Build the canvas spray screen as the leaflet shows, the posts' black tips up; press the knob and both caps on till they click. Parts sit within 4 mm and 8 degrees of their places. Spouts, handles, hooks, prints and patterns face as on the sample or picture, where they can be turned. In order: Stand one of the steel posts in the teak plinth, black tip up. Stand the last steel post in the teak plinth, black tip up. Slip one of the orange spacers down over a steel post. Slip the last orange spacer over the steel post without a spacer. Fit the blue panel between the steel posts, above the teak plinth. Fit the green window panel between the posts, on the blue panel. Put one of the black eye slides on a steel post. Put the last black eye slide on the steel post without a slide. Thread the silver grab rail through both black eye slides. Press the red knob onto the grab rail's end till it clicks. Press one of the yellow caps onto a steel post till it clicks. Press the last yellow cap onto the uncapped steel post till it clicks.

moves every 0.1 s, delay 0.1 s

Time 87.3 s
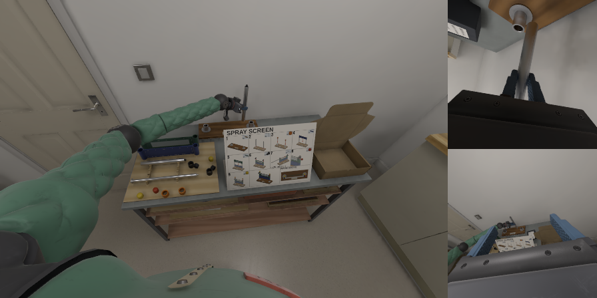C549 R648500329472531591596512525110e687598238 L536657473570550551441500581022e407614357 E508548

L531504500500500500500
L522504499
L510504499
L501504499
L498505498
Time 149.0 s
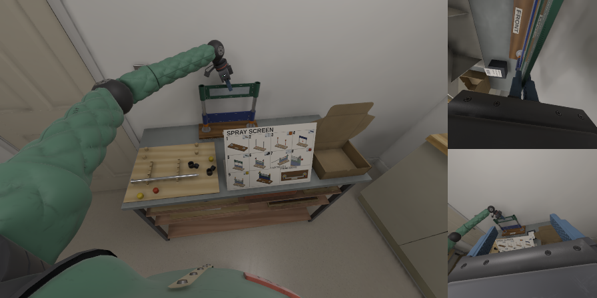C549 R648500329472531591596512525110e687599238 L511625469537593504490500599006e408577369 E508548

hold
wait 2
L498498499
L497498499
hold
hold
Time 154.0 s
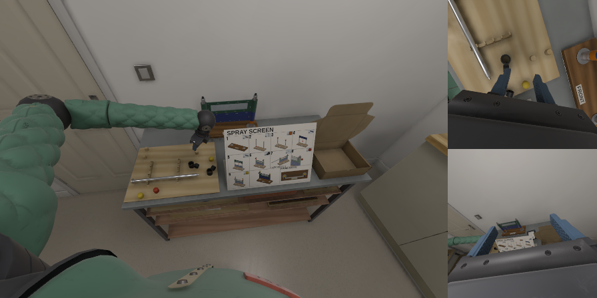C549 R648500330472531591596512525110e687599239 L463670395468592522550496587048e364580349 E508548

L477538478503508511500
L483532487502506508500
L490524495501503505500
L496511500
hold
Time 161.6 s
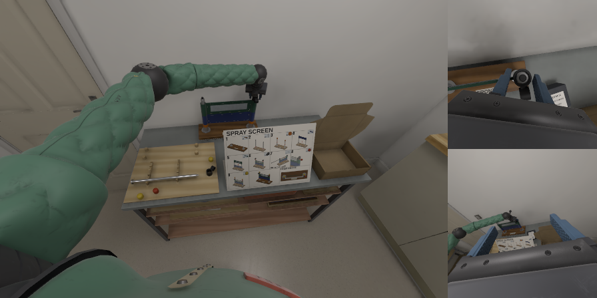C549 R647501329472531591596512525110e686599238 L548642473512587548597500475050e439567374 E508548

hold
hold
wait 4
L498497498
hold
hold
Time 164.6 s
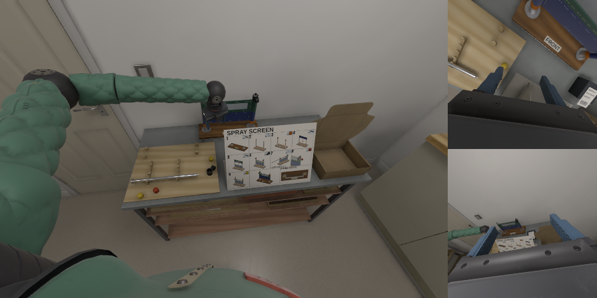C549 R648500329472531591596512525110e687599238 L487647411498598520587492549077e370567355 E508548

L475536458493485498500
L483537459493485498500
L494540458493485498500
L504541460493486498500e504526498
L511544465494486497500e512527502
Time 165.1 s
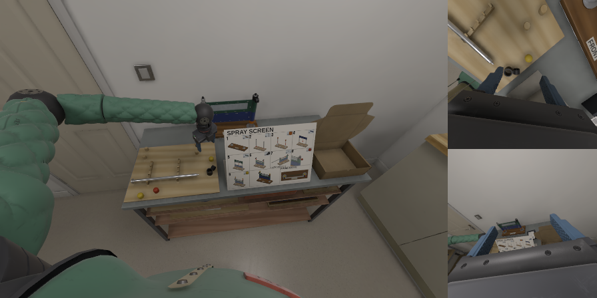C549 R649500330472531591596512525110e687599239 L478664392497600509572496569077e363576349 E508548

L512544474494487498500
L508536485496491499500
L504524494498495499500
L500511498
L498503499
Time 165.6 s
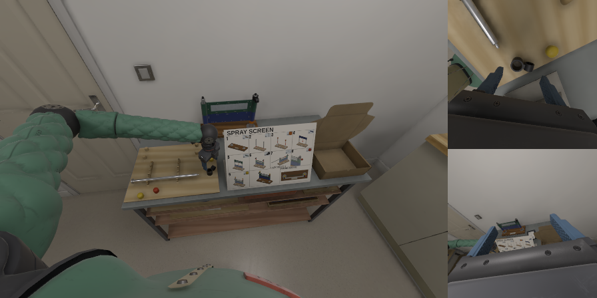C549 R648500330472531591596512525110e687599239 L483684381499600500558500581077e367588349 E508548

hold
hold
hold
hold
L500499500
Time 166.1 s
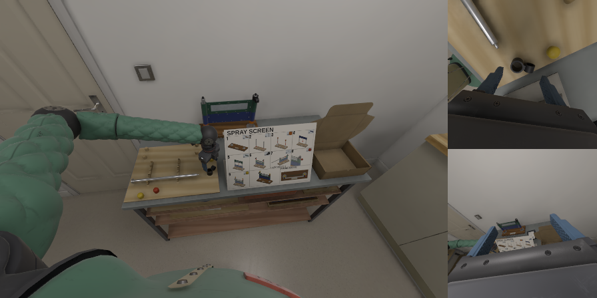C549 R648500330472531591596512525110e687599239 L483685381500600500558500582077e367589349 E508548

hold
hold
L499499499
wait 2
L499507499
L498515499
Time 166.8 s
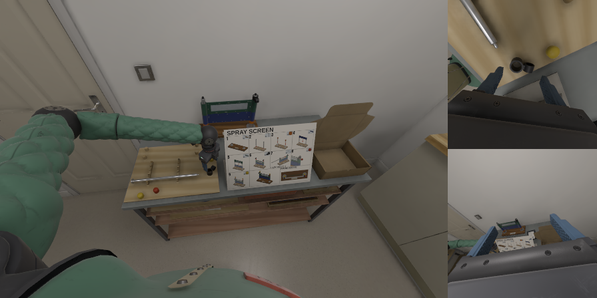C549 R648500330472531591596512525110e687599239 L483686381500600500558500582077e368589349 E508548

L498524499
L499527500500500499500
L499526499
L499518499
L499509499
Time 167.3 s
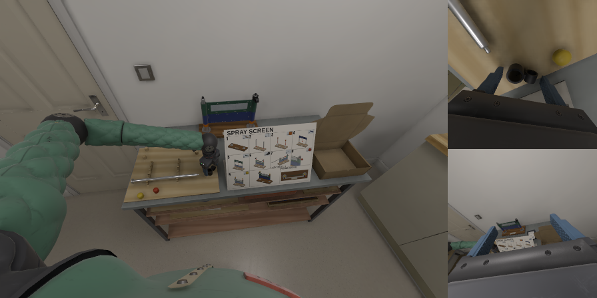C549 R648500330472531591596512525110e687599239 L483697381500600500558500582077e369595348 E508548

hold
L499499499
L499499499500500500460
L499499499500500500460
L499499499500500500460
L499499499500500500460
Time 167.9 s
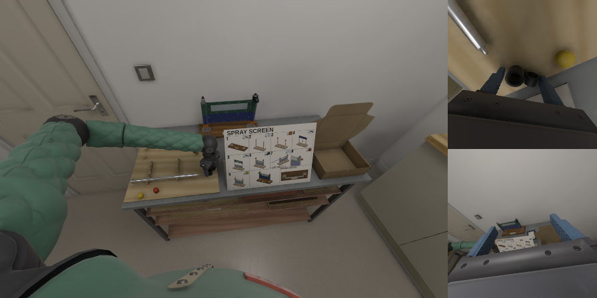C549 R648500330472531591596512525110e687599239 L483699381500600500558500582062e370596348 E508548

L499499499500500500490
L499499499500500500490
L499499499500500500490
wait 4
L499493500e503495504
L499486500500499500500
L498479501500493500500
L498477501500486500500
L498475504500481500500
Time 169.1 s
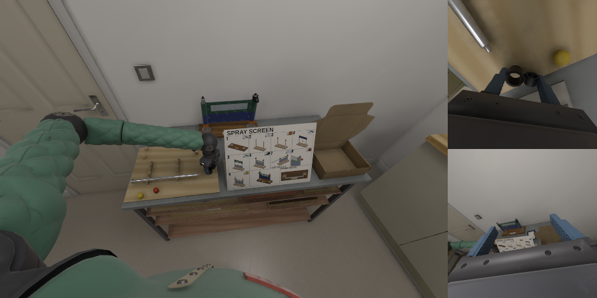C549 R648500330472531591596512525110e687599239 L482694381500600500553500585061e368593348 E508548

L498477506500480500500
L497478509500480500500
L496479510500480500500
L496479511500479500500e500494502
L496479511500479500500e501494503
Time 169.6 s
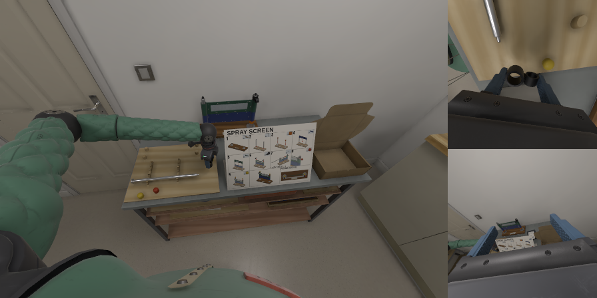C549 R648500330472531591596512525110e687599239 L482684385500600500523500597061e366591348 E508548

L496479512500479500500e501494503
L496480511500480500500
L496480512500480500500
L495480513500480500500
L496480513500480500500
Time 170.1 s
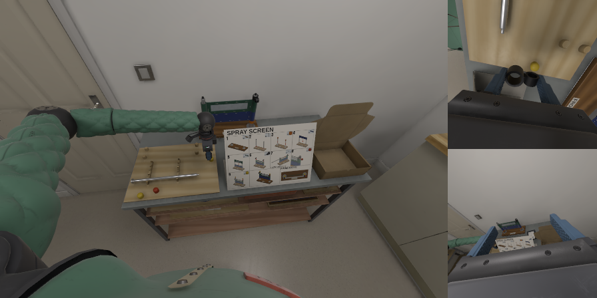C549 R648500330472531591596512525110e687599239 L480674391500600499486501599061e365588348 E508548

L496480513501480500500
L495481512501479500500
L495481513500479500500
L495481513500480500500e505494505
L495481513500480500500e505493505
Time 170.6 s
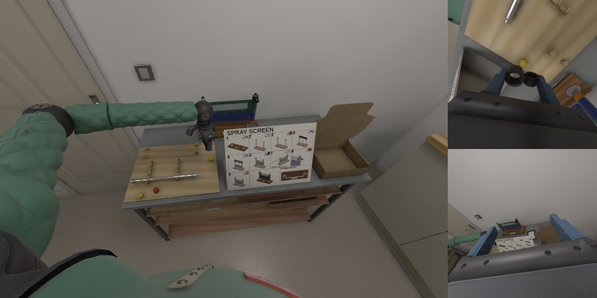C549 R648500330472531591596512525110e687599239 L478664398500600500452500588061e364586348 E508548

L495481513500479500500
L495480514500479500500
L496481514500480500500
L496480514500480500500
L496482513500480500500
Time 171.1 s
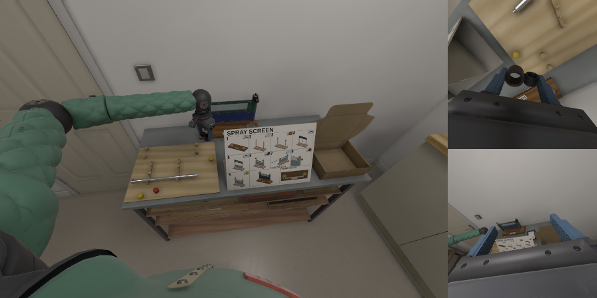C549 R648500330472531591596512525110e687599239 L477655406500600500424500565061e364582349 E508548

L495481513501479500500
L496481513501479500500e507495506
L496481514500479500500e508494507
L496481514500480500500e507495506
L495482515500480500500e508496506
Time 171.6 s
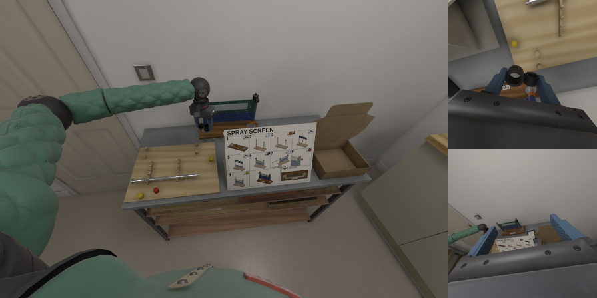C549 R648500329472531591596512525110e687599239 L475646413500600500406500533061e365579350 E508548

L496481514500480500500e509495507
L496482514500479500500
L496481514500479500500
L495481514500480500500
L495481514501480500500
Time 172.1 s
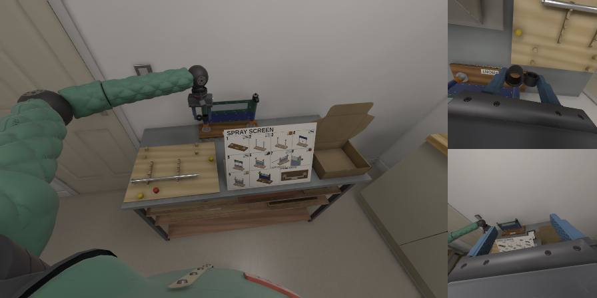C549 R648500329472531591596512525110e687599238 L474637421500600500400500497061e367576352 E508548

L495482513501480500500
L495482514500480500500
L495481515500479500500e510494507
L495483515500479500500e511492508
L495483516500479500500e512495508
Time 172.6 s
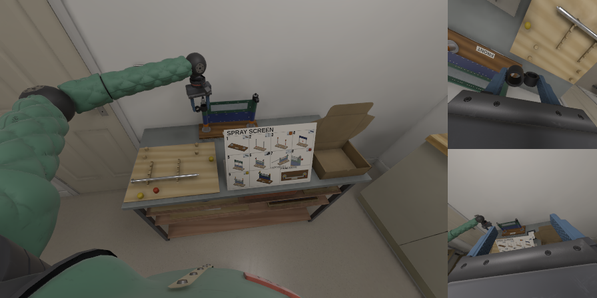C549 R648500329472531591596512525110e687599238 L472628429500600500408500461061e369574353 E508548

L495485517500479500500e513498508
L495486518501480500500e513498508
L494488520501480500500e516497510
L495489519500480500500
L495490520500479500500
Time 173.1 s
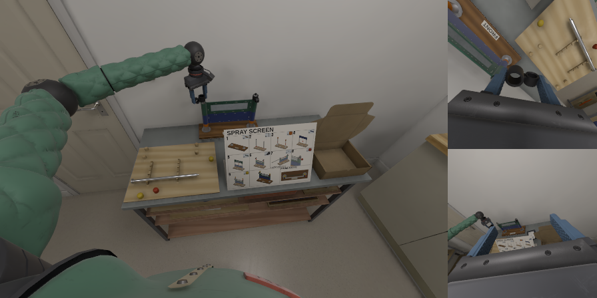C549 R648500329472531591596512525110e687599238 L470621438500600500428500431061e372571356 E508548

L495493521501480500500
L494495521501480500500
L494496521500479500500
L495499521500480500500
L495501522501480500500e520499510
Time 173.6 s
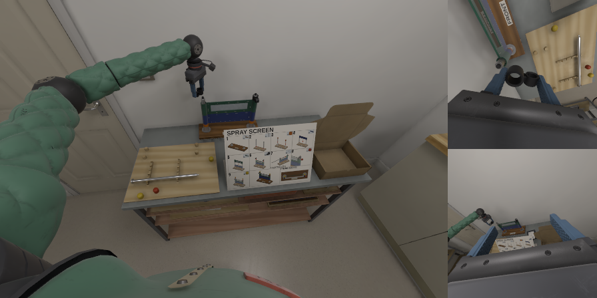C549 R648500329472531591596512525110e687599238 L467619449500600500457499409061e378570359 E508548

L494505520501480500500
L495507518501479500500
L496513514500480500500
L496516510500481500500
L498517504500487500500
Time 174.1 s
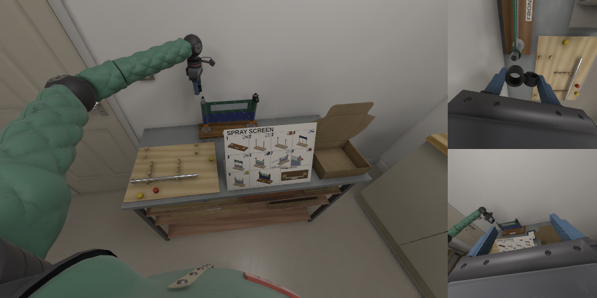C549 R648500329472531591596512525110e687599238 L466623460500600499496499400061e384572362 E508548

L499514501501493500500
L499507499
hold
L499499499
L499499499
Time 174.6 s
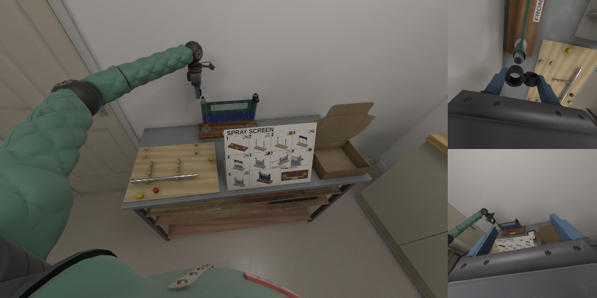C549 R648500329472531591596512525110e687599238 L465628461500600500505500400061e385574361 E508548

L500499499
L505501499
L510504499500499499500
L511507499
L509508500
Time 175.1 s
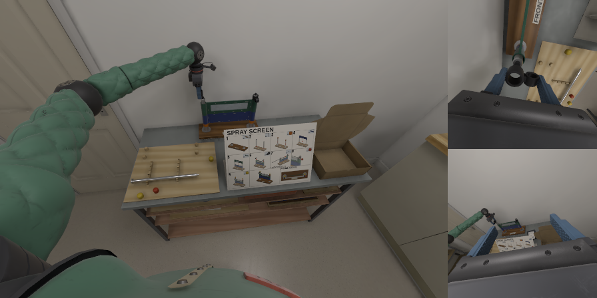C549 R648500329472531591596512525110e687599238 L468629461500600500506500400061e387575362 E508548

L505511499e515506505
L501514499e513507504
L498516499e511508503
L499516498e511509503
L499513498e511508503
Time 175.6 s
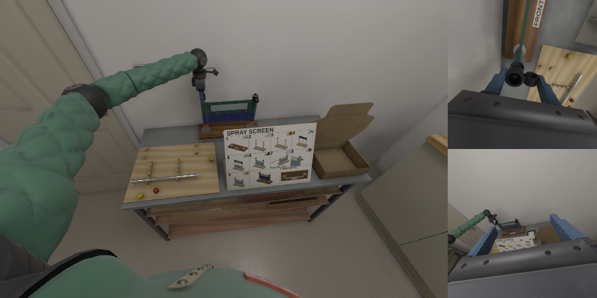C549 R648500329472531591596512525110e687599238 L470637461500600500506500400061e389578363 E508548

L499511499500500500518e511506503
L499506499e511506503
Le510504503
hold
hold
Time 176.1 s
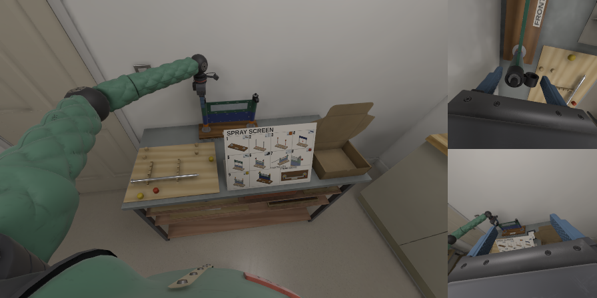C549 R648500329472531591596512525110e687599238 L471642461500600500506500400079e389580362 E508548

hold
hold
R489498501500500500460 L499493499
R478497503500500500460 L499486499
R461493506500500500460 L498474499501500499500
R449489508 L494466496501500498500
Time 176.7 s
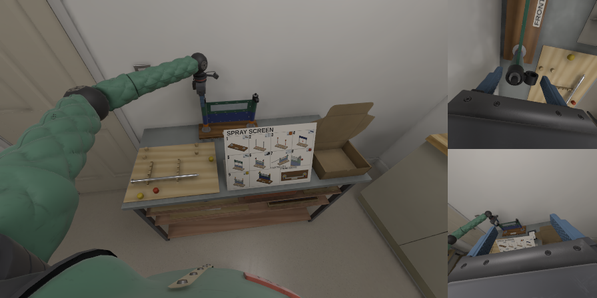C549 R644500330472531591596512525110e687597238 L470639461500600500506500400079e389579362 E508548

R441486508500500500460 L483463488503500497500
R442484506501500500473e513449489 L472467481504500497460e469490486
R455486502e509456490 L471478481504500497460e471494486
R469489501e506464488 L478489485503500497460e481499490
R479493502500499500500e505465482 L484497488502500498500e487504492
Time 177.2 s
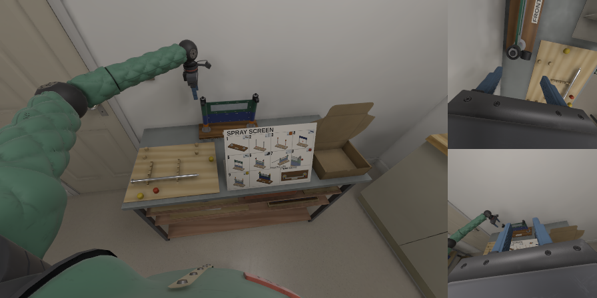C549 R618494334473531591596512524043e694571231 L462624455505600506506506400069e373574356 E508548

R482494503e504467486 L486498489502500499474e487501492
R482495501e501481506 L485498488502500499500e486501491
R478494500e497500536 L482497487502500498500
R470492502e492512567 L476499484503500497500
R463490504e487510580 L473502481503500497500
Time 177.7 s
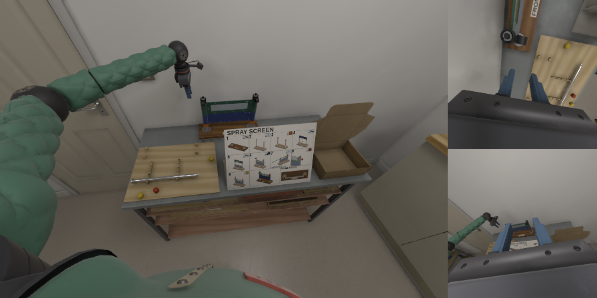C549 R610492336473531591596512525043e695562231 L454623450507599509506509401032e364573351 E508548

R460491505e486502571 L471505480503500497500
R455491505e482492568 L468507476504500497500
R448491506500499500500 L462511470506500496500
R441493508499498499500 L458515467506500495500
R438497510499496499500 L456518468506501495500
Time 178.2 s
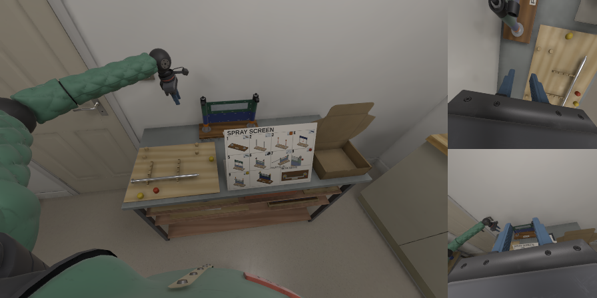C549 R589488339472531591596512525043e688561266 L440627439513598517507516402032e347575335 E508548

R438500513499494498500 L456518469506501495500
R440504514498493498500 L457518469506500495500
R443508514498493498500 L459517469506500496500
R443511513498493498500 L458518468506500496500
R445514512499493497500 L460517469506500495500
